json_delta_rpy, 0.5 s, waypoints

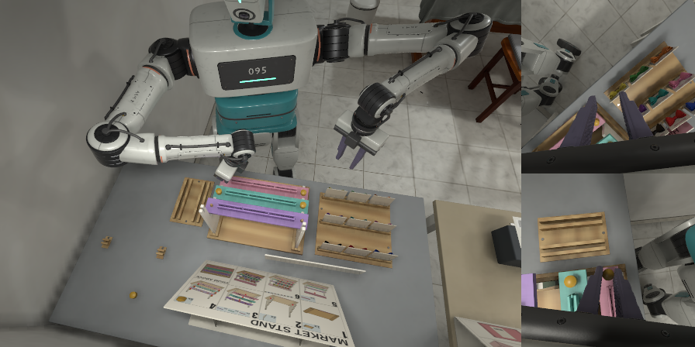R 280 -144 918, -20 -32 -93, -84 53 0, 19. L 329 249 1008, 0 0 -100, 77 63 0, 40. Base. Camera 723 -49 1730, -47 4 -88, 12 99 -2

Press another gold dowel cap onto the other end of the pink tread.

{"right": {"position": {"x": -0.9, "y": 3.1, "z": -26.5}, "rotation": {"roll": 0.2, "pitch": -0.2, "yaw": 0.0}, "grip": 0.00}, "left": {"position": {"x": -0.1, "y": -0.1, "z": -0.4}, "rotation": {"roll": -0.3, "pitch": 0.3, "yaw": 0.8}}}
